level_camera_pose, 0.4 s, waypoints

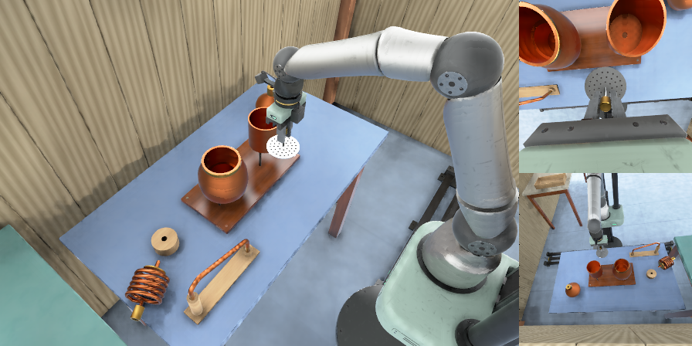R 72 699 695, 0 100 0, 61 0 79, 17. Camera 1672, 1 78 63, 100 -1 0
R518675424500600500561500579017

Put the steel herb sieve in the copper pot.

R479670414500600500561500579000
